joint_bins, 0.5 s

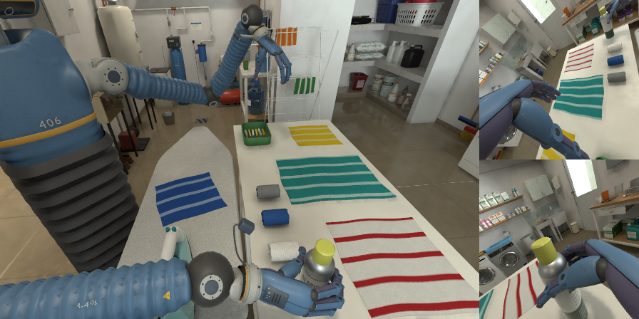R joints 75 16 -86 70 36 -16 119, 946 198 1054, 13 92 -38, 99 -14 0, 61, tips 15 -4 143, 23 71 142, 6 75 143, -11 76 138. L joints 5 64 42 114 73 -105 6, 464 704 1261, 0 0 -100, -100 0 0, 116, tips 15 27 139, 23 -111 142, 6 -111 142, -11 -112 137. Torso joints 466. Camera 1014 -113 1514, -55 62 -55, 76 65 -3

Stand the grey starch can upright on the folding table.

116 126 138 124 113 131 124 102 128 128 128 128 128 128 128 128 128 128 128 128 128 128 128 128 128 128 128 255 128 128 128 128 128 128 128 128 128 128 128 128 128
